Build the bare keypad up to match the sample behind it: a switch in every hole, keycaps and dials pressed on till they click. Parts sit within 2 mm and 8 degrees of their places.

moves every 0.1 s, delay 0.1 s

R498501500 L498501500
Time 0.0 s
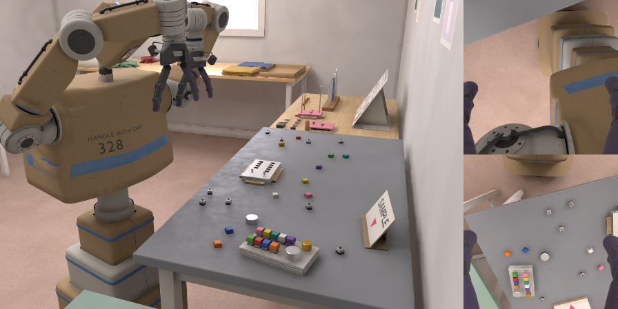C520 R461560521500600500559500580126t500426646i500574647e413517493 L467571580500600500440500420126t500575646i500426647e479512636

R498499500 L498499500
R498495500e500495500 L499495500e490492506
R498490501e500489501 L499490501e484485509
R498485501e499484502 L498485501e484480509
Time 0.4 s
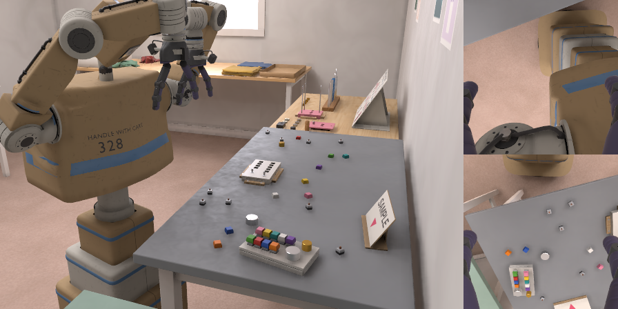C520 R460559521500600500559500580126t500426646i500574647e413516493 L467570580500600500440500420126t500575646i500426647e477511637

R499480500e499481501 L498481500e485478507
R499476500e499480500 L498476500e483475505
R499475500e499479500 L499474500e483475505
R498477500e499480500 L499476500e486476504
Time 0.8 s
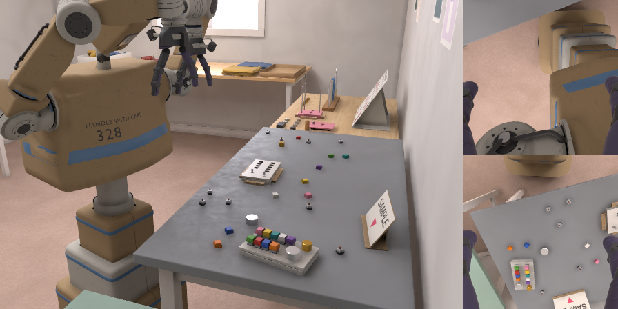C520 R460549521500600500560500580126t500426646i500574647e412509494 L467560580500600500440500420126t500575646i500426647e470501640

R499479500e500480501 L499479500e490478503
R499479500e500480501 L498480500e492478502
R499482500e500480501 L498482500e494479502
R498481500e499480501 L499481500e493479502
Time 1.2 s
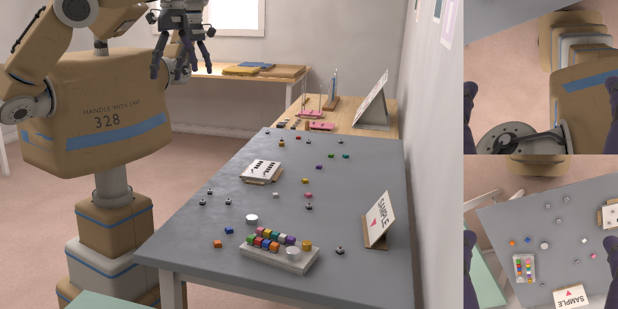C520 R460540521500600500560500580126t500426646i500574647e412500494 L467551580500600500440500420126t500575646i500426647e465491641

R498481500e499479501 L499480500e494478502
R498480500e498478502 L498480500e494478502
R499481500e497477503 L499481500e495478502
R499481500e497478502 L499481500e496479501
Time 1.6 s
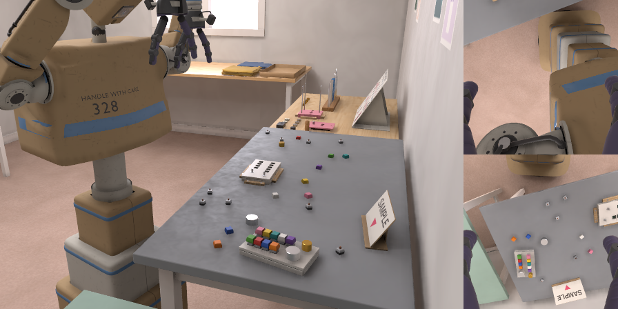C520 R460531521500600500559500580126t500426646i500574647e411491494 L467542580500600500440500420126t500575646i500426647e462482642

R499480500e498479501 L499480500e497479501
R498479500e499479501 L498480500e498479500
R498480500e499479501 L498480500e500479500
R499481500e500479501 L499481500e501479500
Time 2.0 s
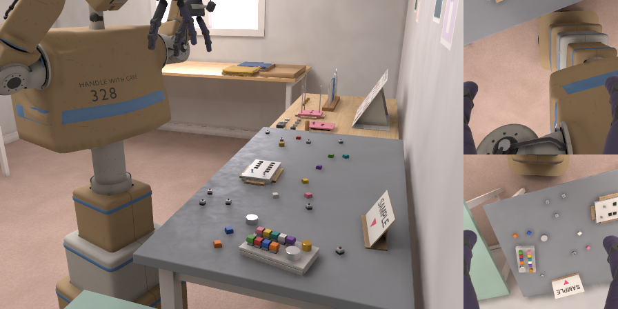C520 R460522521500600500559500580126t500426646i500574647e410481495 L467533580500600500440500420126t500575646i500426647e461472642

R499481500e500480501 L499481500e501479500
R499480500e499478501 L499480500e501479500
R498480500e498478501 L498479500e501479500
R498481500e498478501 L498480500e501479500
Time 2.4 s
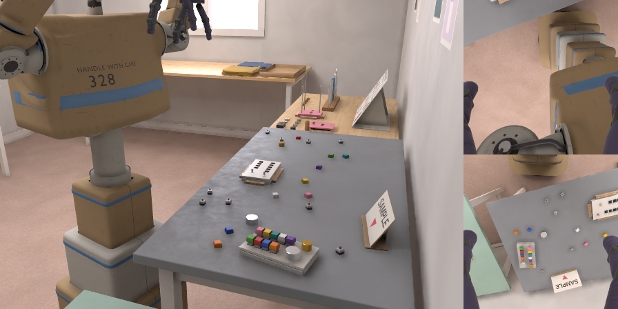C520 R461513521500600500559500580126t500426646i500574647e410472495 L467524580500600500440500420126t500575646i500426647e461463642

R499483500e499478501 L499483500e503480500
R499487500e500481502 L499488500e505482500
R499493500e500489501 L499494500e504490500
Re500497500
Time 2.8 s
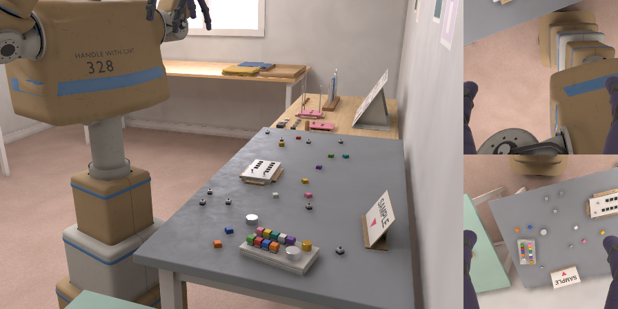C520 R461506521500600500559500580126t500426646i500574647e410463496 L467517580500600500440500420126t500575646i500426647e462455642

L498500500
hold
hold
L498503500t500497500i500504500
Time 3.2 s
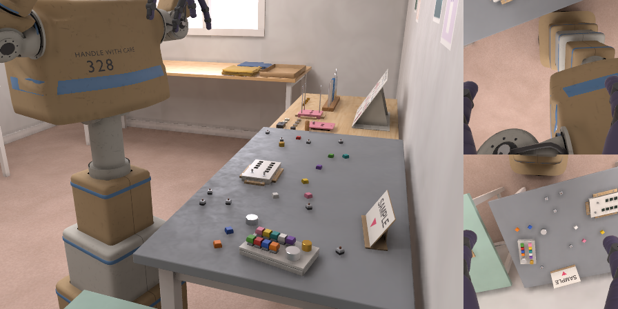C520 R461506521500600500559500580126t500426646i500574647e410462496 L467517580500600500440500420126t500575646i500426647e463454642

L498506500t500488500i500512500e508502500
Lt500488500i500512500e508501499
L499502500t500490500i500511500
Lt500493500i500511500
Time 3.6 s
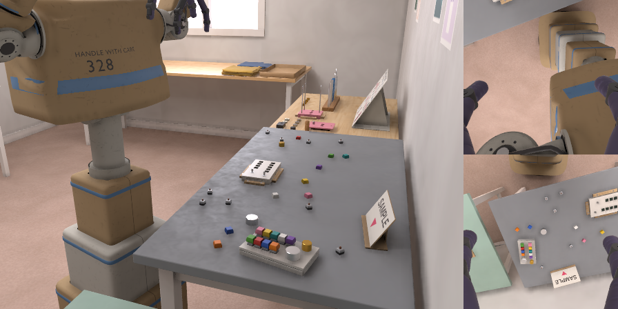C520 R461506521500600500560500580126t500426646i500574647e410462496 L467518580500600500440500420108t500563646i500438647e465454642

Lt500495500i500511500
Lt500495500i500511500
Lt500494500i500511500
L498500500t500493500i500511500
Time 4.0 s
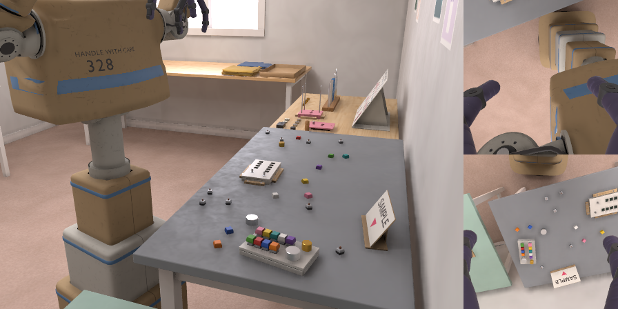C520 R461506521500600500559500580126t500426646i500574647e410462496 L467518580500600500440500420088t500555646i500451647e465454642

L497501500t500492500i500511500
Lt500492500i500512500
Lt500492500i500512500
Lt500492500i500512500
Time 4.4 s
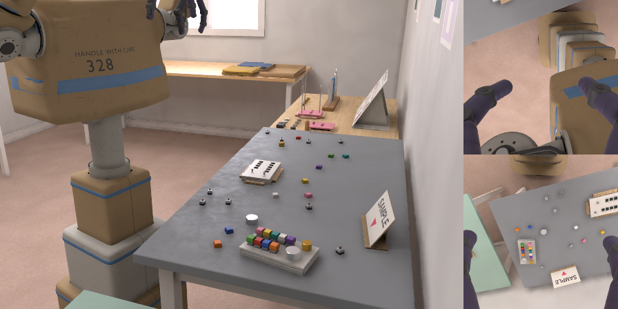C520 R461506521500600500559500580126t500426646i500574647e410462496 L467519580500600500440500420064t500545646i500465647e465454642

Lt500492500i500513500
Lt500489500i500507500
R498501500 Lt500488500i500506500
Lt500487500i500504500
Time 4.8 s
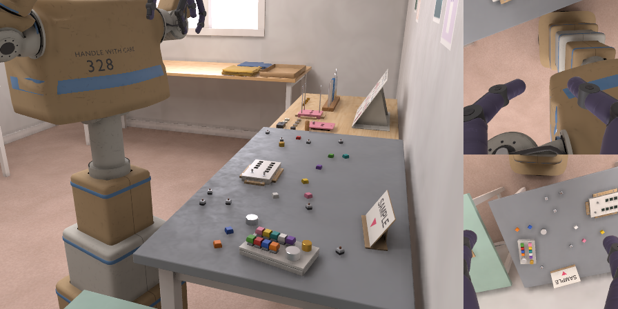C520 R461506521500600500559500580126t500426646i500574647e410462496 L467519580500600500440500420040t500534647i500477647e465454642

Lt500496499i500503499
Lt500491497i500515495
L500500500499499500500t500496499i500502499
L502499500498497500500t500489497i500514495
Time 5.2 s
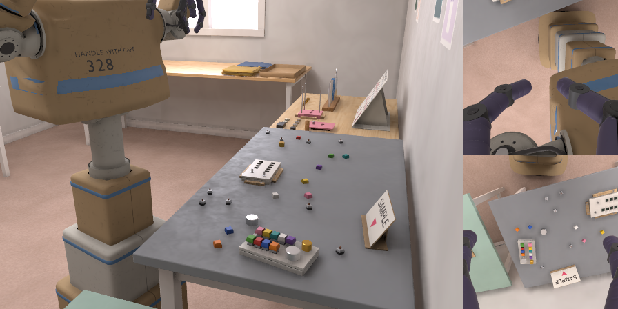C520 R461506521500600500559500580126t500426646i500574647e410462496 L467519580500600500440500420020t500522645i500486645e465454642

L505498499496494500500t500502501i500494502
L509496499494490501500t500501501e498506512
L513495500491487502500t500502502i500491503e497508516
L515495501490485502500e499511519
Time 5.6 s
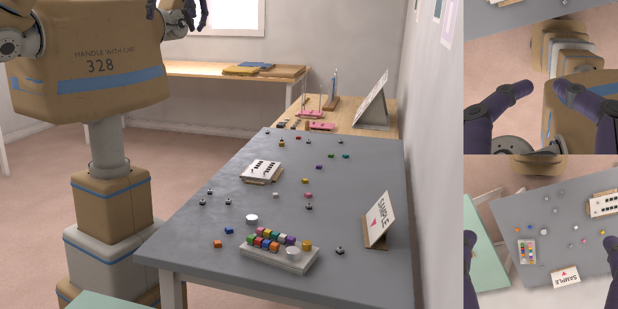C520 R461506521500600500559500580126t500426646i500574647e410462496 L471517579498600492450493414021t500521645i500483646e465456645

L519495501488482503500e501514521
L523494502487479504500e501517523
L526494504486478505500e501520524
L527496506485476507500e503524526
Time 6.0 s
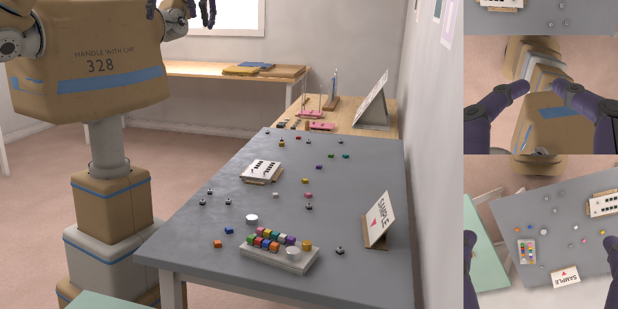C520 R461506521500600500559500580126t500426646i500574647e410462496 L480514580497596473477473406022t500520646i500481646e466462654

L530498508484475509500e505528527
L532502509484474511500e506531526
L533506509484474513500e508534524
L532511508485475515500e511536521
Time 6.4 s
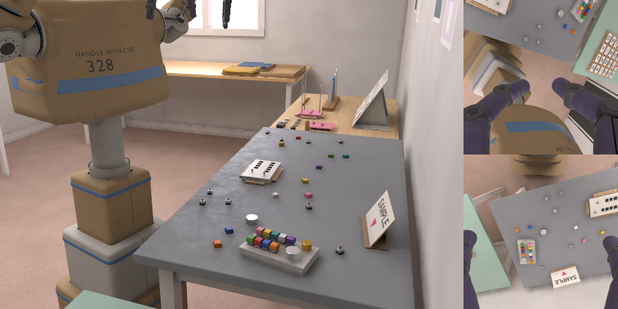C520 R461506521500600500559500580126t500426646i500574647e410462496 L494514583497586450517451415022t500520646i500481646e468474665

L532517507486475518500e514538517
L530523503488477520500e517539513
L528529499489478522500e520541508
L524535494492480523500e523541503
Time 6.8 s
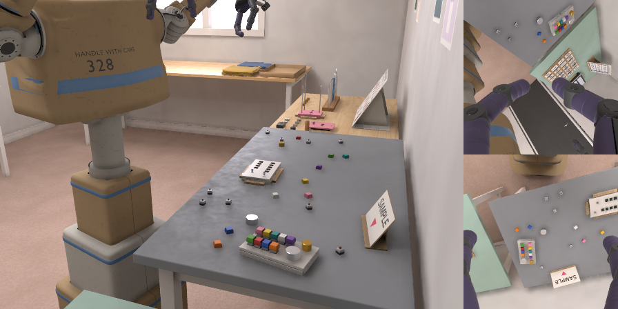C520 R461506521500600500559500580126t500426646i500574647e410462496 L508521585495573431559447439022t500520646i500481646e474491672

L519540487495483523500e525538497
L514545481499485523500e529536490
L508546477502488522500e530532485
L502547474505490521500e529527481
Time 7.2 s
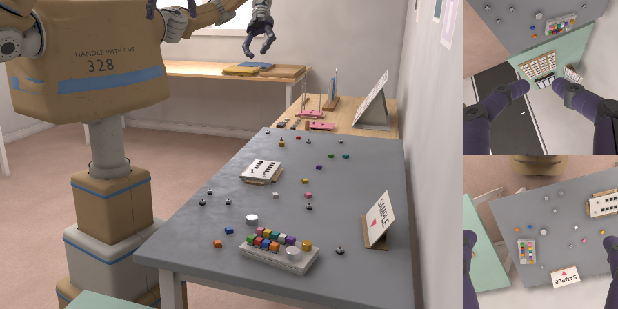C520 R461506521500600500559500580126t500426646i500574647e410462496 L516539578488565425586470460022t500520646i500481646e486508671

L497548473508491519500e528523477
L493549473512493517500e530522472
Re501501500 L491547475514494514500e528510470
L491543479516495510500e525502470
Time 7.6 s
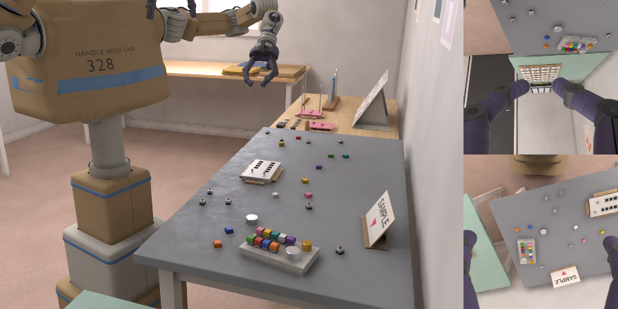C520 R461506521500600500559500580126t500426646i500574647e410462496 L515560567476569432595501468022t500520646i500481646e499519661

L490542485518496507500e524498469
L491541491519496504500e521496468
Re500500500 L495538496520496501500e518491468
L499534502520496498500e516488470
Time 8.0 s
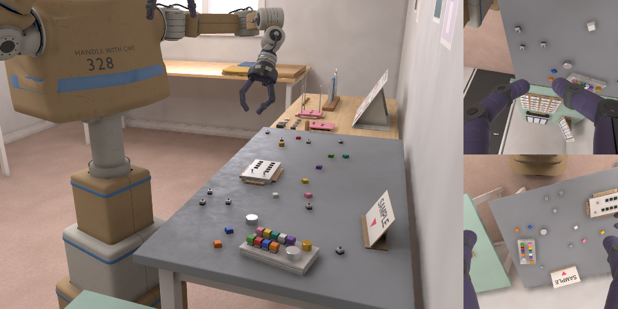C520 R461506521500600500559500580126t500426646i500574647e410461496 L512578561472582450596518477022t500520646i500481646e509518647

L504528507520496495500e513487471
L507524511519496493500e510484473
L510520514517495492500e506484475
L513514516515495492500e504484478
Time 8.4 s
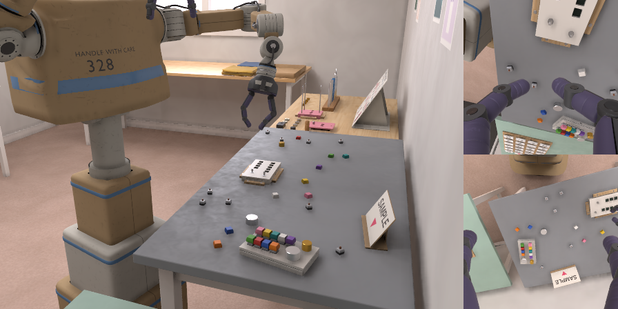C520 R461506521500600500560500580126t500426646i500574647e410462496 L515590565481595474598517488022t500520646i500481646e514513635

L514510516514496492500e504486482
L514507515512496491500e502485482
L513505513510497492500e501486485
L511502511508498493500e501492489
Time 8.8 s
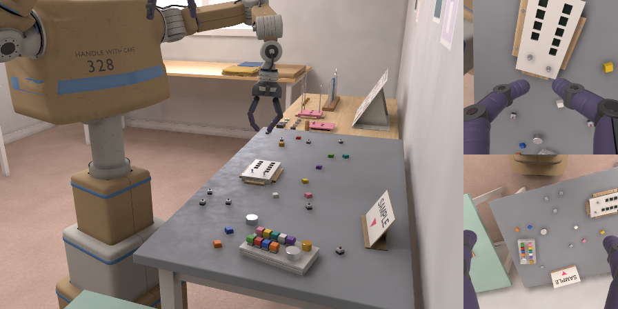C520 R461506521500600500560500580126t500426646i500574647e410462496 L522594573493599492600507496022t500520646i500481646e516506628

L509501509506498495500e500492491
L505501506504499497500e500494493
L502500503502499498500
hold
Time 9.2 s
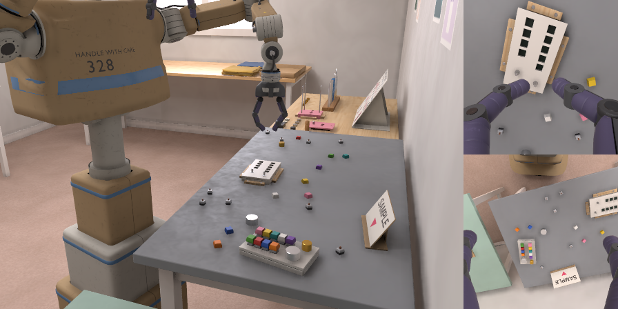C520 R461506521500600500559500580126t500426646i500574647e410462496 L526594576499600499600501499022t500520646i500481646e516503624

hold
hold
L491508493
L483516486
L472519477
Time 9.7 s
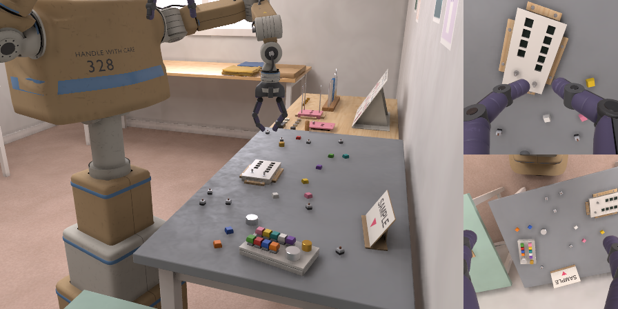C520 R461506521500600500559500580126t500426646i500574647e410462496 L525596576500600500600500499022t500520646i500481646e516503623

L463519470
L457519464500500499500
L453519461
L451518460e494513445
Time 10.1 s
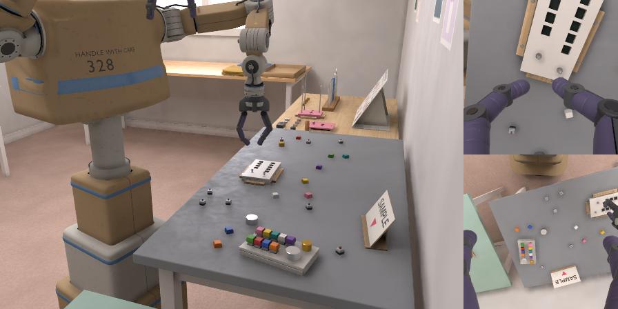C520 R461506521500600500559500580126t500426646i500574647e410462496 L511604563500600500600500499022t500520646i500481646e518508608

L451519460e489513444
L455521463
L460521467
L468515474
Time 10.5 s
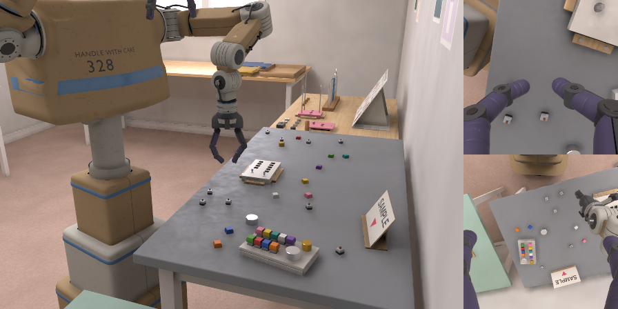C520 R461506521500600500559500580126t500426646i500574647e410462496 L491612546500600501600500499022t500520646i500481646e514514584

L477509481
L485506488
L491504494
L496502498
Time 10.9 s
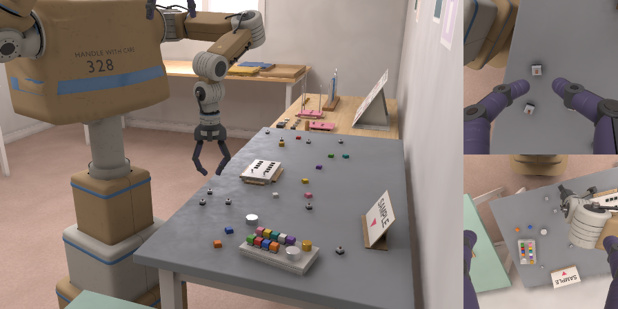C520 R461506521500600500559500580126t500426646i500574647e410462496 L480617537500600501600500500022t500520646i500481646e508520572

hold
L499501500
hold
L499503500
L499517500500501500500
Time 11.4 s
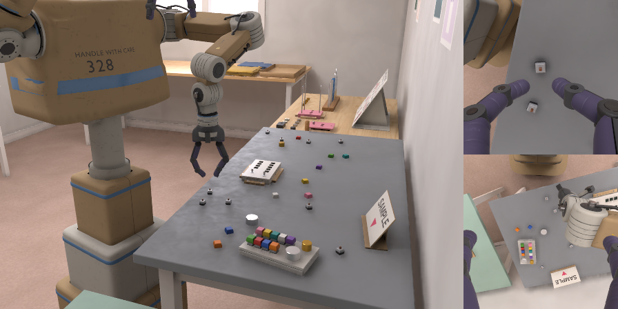C520 R461506521500600500559500580126t500426646i500574647e410462496 L479617536500600500600500499022t500520646i500481646e507520571

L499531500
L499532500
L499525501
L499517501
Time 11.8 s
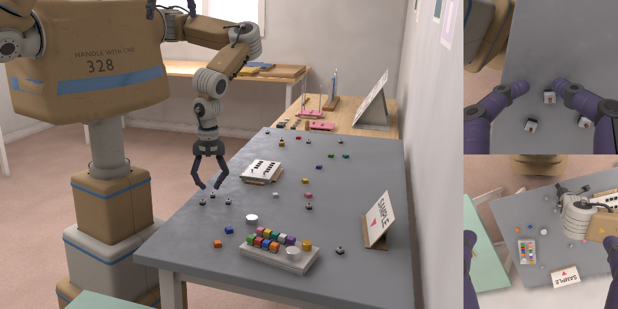C520 R461506521500600500559500580126t500426646i500574647e410462496 L479629536500600501600500499022t500520646i500481646e506528570

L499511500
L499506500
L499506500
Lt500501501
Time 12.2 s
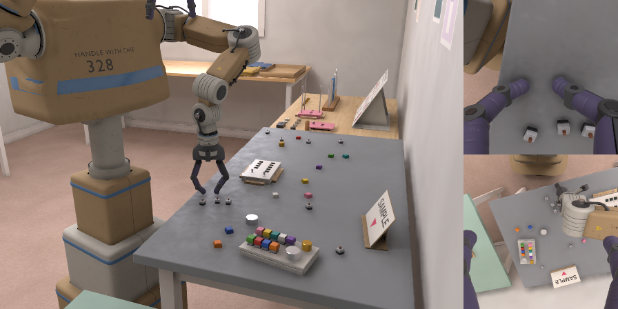C520 R460506521500600500559500580126t500426646i500574647e410462496 L479631536500600500600500499022t500519645i500481646e505530570

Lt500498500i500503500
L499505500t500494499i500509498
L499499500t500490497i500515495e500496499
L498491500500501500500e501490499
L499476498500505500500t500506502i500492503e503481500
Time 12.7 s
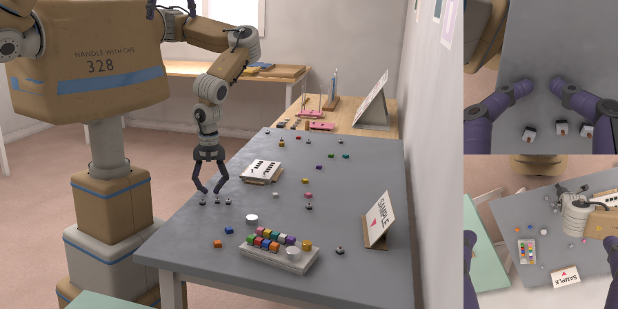C520 R461506521500600500559500580126t500426646i500574647e410462496 L480631536500600500600500499009t500514644i500488644e505530570

L501467496500511500500e504473501
L502474495500514500500i500489504e501477498
hold
hold
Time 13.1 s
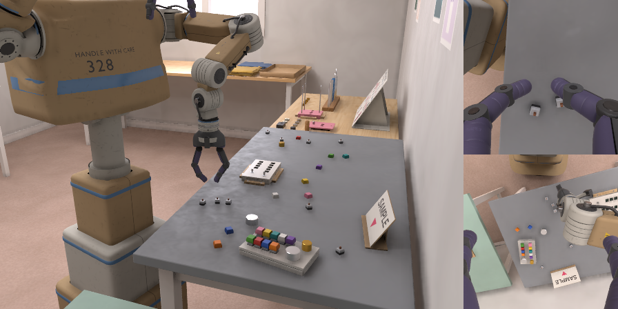C520 R461506521500600500559500580126t500426646i500574647e410462496 L480620535500600500599499485021t500519646i500482646e506521570

L500500498500508500500
L501500495500517500500
L503501491500527500500
L504501488500536500500
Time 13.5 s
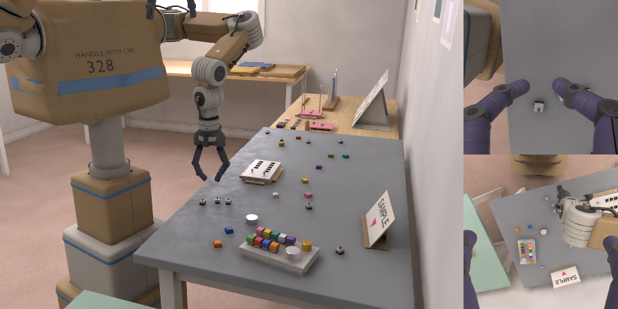C520 R461506521500600500559500580126t500426646i500574647e410462496 L481620533500600500596500471022t500520646i500481647e506520569

L504501487500542500500
L504500486500543500500
L505500486500544500500e490489488
L505500486500544500500e490489488
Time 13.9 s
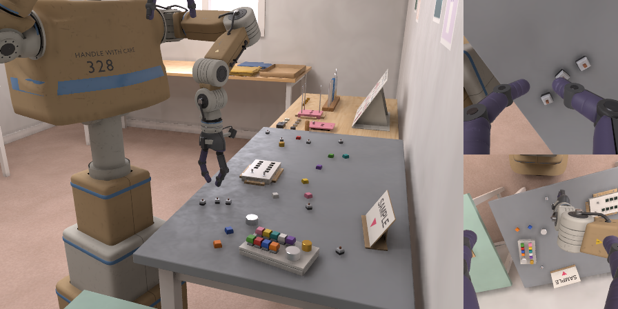C520 R461506521500600500559500580126t500426646i500574647e410462496 L483620528500600500564500423022t500520646i500481647e503517565

L505500487499538500500e490491490
L503501490499530500500e493496493
L502501494500521500500e495498495
L500500497500512499500
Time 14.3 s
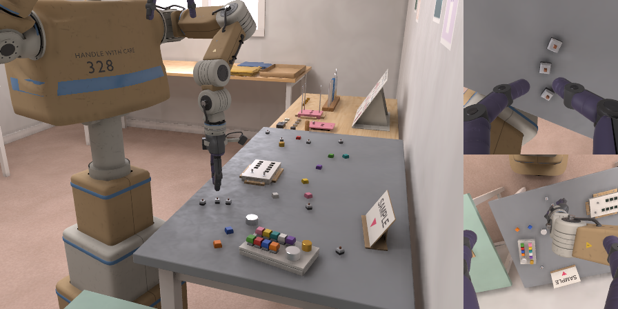C520 R461506521500600500559500580126t500426646i500574647e410463496 L485620522500600500513500401022t500520646i500481647e499513561

L500500498499506499500
hold
L500501501500500500500
hold
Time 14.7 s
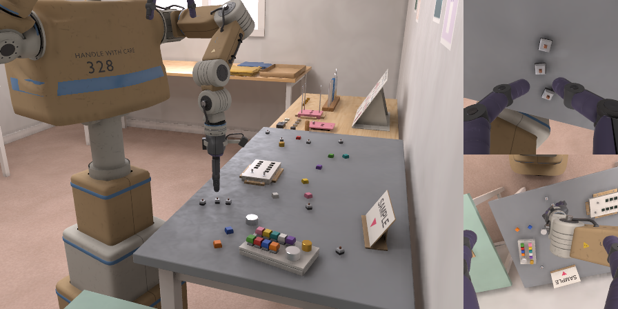C520 R461506521500600500559500580126t500426646i500574647e410463496 L485620521500600500501500400022t500520646i500481647e498513560

L499502500
L499511500
L499520501500499500500e502523500
L499524501
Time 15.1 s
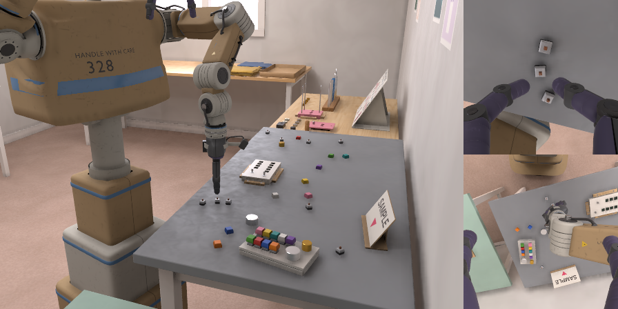C520 R461506521500600500559500580126t500426646i500574647e410463496 L485623521500600500501500400022t500520646i500481647e498514559

L499522501
L498517500
L499511501
L500506501
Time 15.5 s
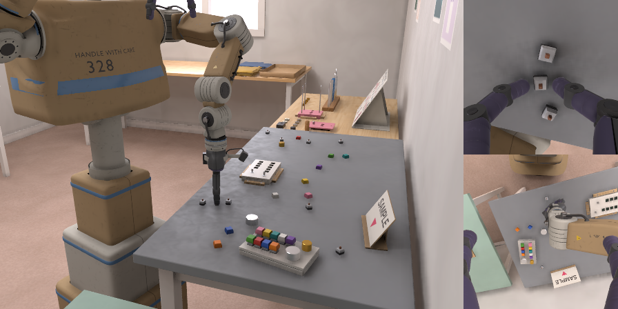C520 R461506521500600500559500580126t500426646i500574647e410462496 L485631521500600500502500400022t500520646i500481647e497523559

hold
hold
L499501501t500495500i500505500
L499499501
Lt500495500i500505500
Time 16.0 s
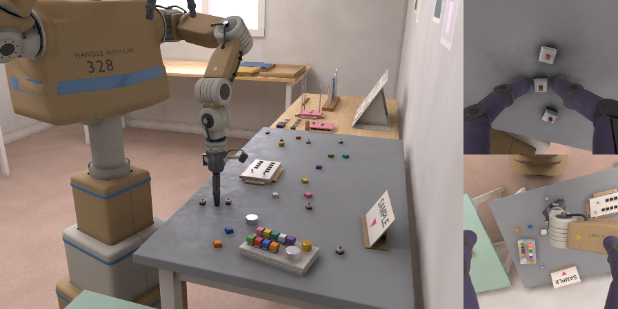C520 R461506521500600500559500580126t500426646i500574647e410462496 L485631521500600500502500400018t500518646i500483647e497524559

L500499500t500495500i500505500
Lt500495500i500505500
Lt500498499i500503499
Lt500497498i500506497
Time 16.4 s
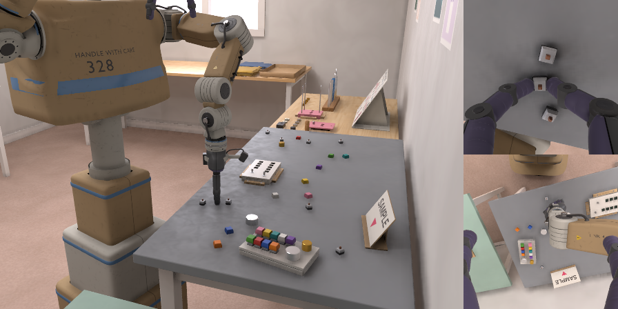C520 R461506521500600500559500580126t500426646i500574647e410462496 L485631521500600500502500400011t500513647i500486648e497523559

L499500500
L499495500t500495499i500507498
L500488502
L503478508500497500500
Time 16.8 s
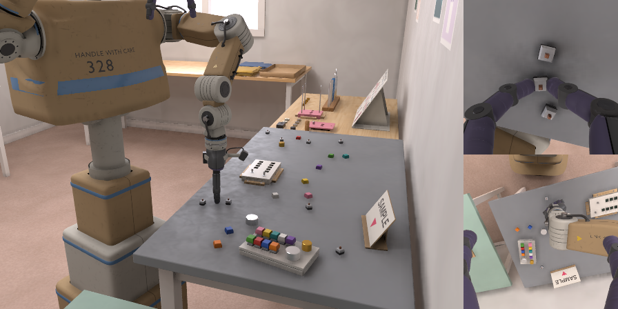C520 R461506521500600500559500580126t500426646i500574647e410462496 L485629521500600500502500400010t500513646i500487647e498523559

L507471516500492500500
L513475527500486500500
L518483536501482500500
L522488544501479501500
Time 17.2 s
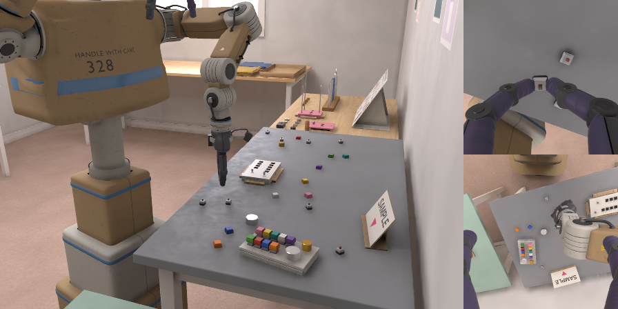C520 R461506521500600500559500580126t500426646i500574647e410462496 L490618530501600499517499402010t500513647i500487647e504514567

L523491547500477501500
L525495550500475500500
L525499551501475500500e519504555
L525501550501475500500e514510556
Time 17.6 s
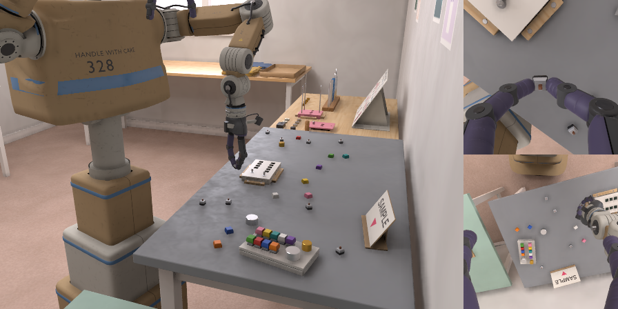C520 R461506521500600500559500580126t500426646i500574647e410462496 L501615551500600499551499414010t500513647i500487647e515511587

L525501549501476500500
L525501550501475500500
L524501548501476500500e500507556
L522502545500477500500
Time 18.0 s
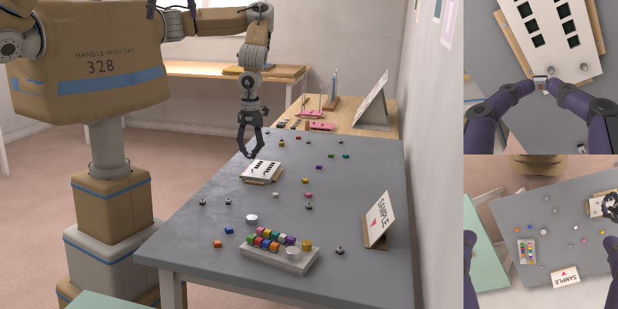C520 R461506521500600500559500580126t500426646i500574647e410463496 L512615572500600500578500438010t500513647i500487647e519514612

L520503539500480500500
L515504530501485500500
L510504522501489500500
L506504514501493499500
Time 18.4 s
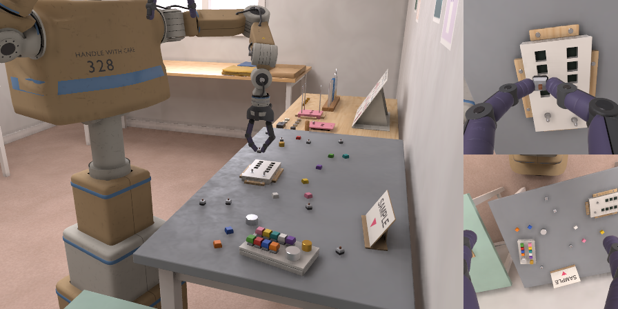C520 R461506521500600500559500580126t500426646i500574647e410462496 L520616588499600500592500461010t500513647i500487647e516517631

L503503508500496499500
L501501503
hold
hold
